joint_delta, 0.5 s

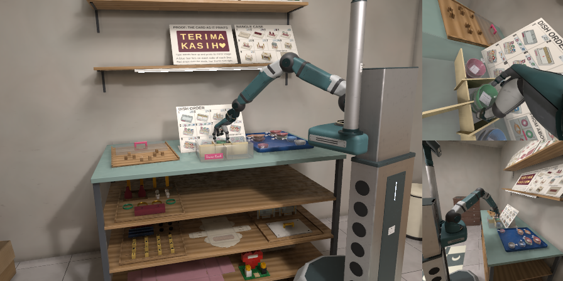R joints -25 52 81 11 1, 690 301 82, -2 1 -100, 92 40 -2, 47, tips 15 3 125, 15 86 125, 7 44 65. Torso joints 645. Base. Camera -766 1222 466, 84 -49 -22, -51 -86 -3

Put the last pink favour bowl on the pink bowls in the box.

R500474502523500499t500503500i500502500m500500508 B500500500
